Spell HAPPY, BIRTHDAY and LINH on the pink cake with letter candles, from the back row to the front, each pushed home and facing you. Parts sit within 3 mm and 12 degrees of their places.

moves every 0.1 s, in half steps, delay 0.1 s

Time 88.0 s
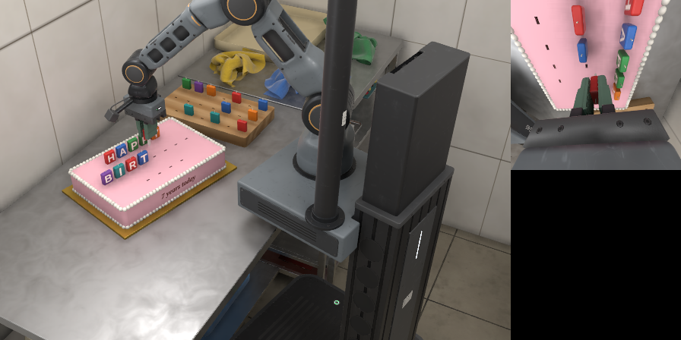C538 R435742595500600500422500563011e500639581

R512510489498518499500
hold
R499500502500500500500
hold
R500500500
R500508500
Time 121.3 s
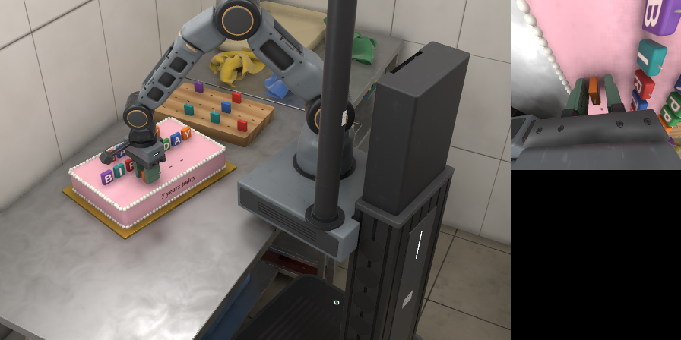C538 R436754569500600500427500568028e495642570

R502474501
R502462501
R501456506500496500500
R510464521500486500500
R521478545500472500500
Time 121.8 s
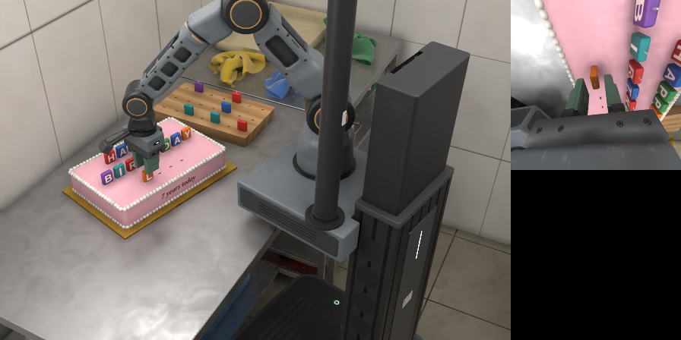C538 R437744571499600500424500565028e500638571

R535490574501452498500
R544496596501438498500
R551500608500430500500
R553502609500428500500
R553502612502426501500
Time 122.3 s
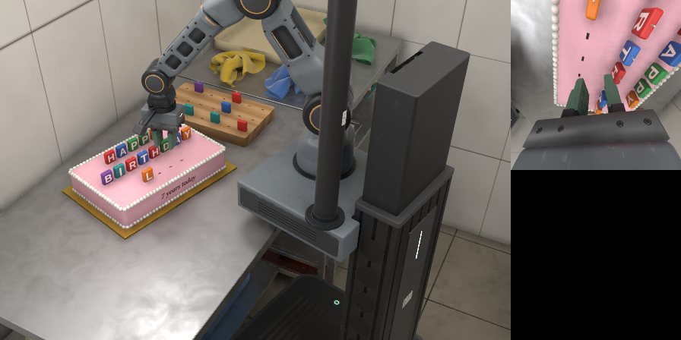C538 R449743596500600499401500513028e508634581

R553502609503426499500
R553504612503426499500
R553510612501426498500
R552522613501426498500
R552530611503428499500
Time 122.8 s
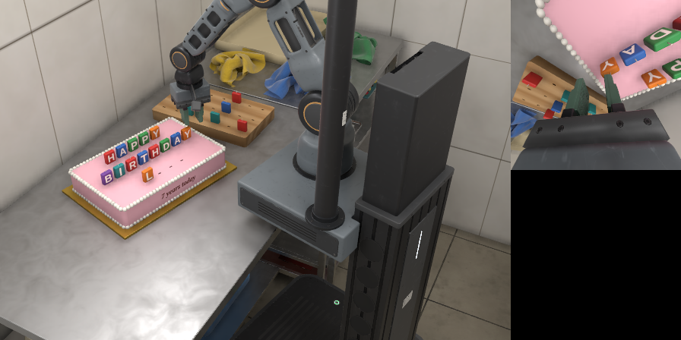C538 R463746626500600499415499447028e512635594

R549534607503430499500
R547532596502438501500
R533526570502454501500
R521516545501470498500
R509508523501486498500
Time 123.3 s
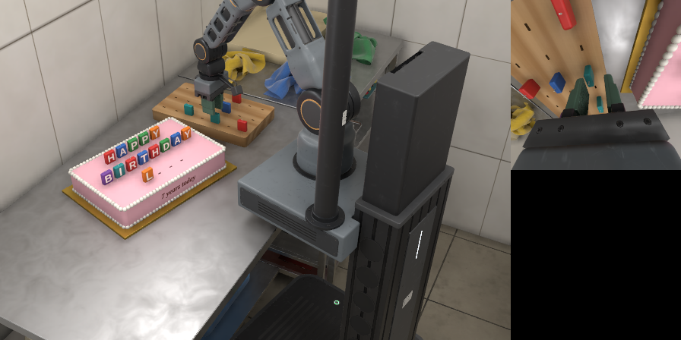C538 R474753648500600499451499413028e513640606

hold
hold
hold
hold
R500510500
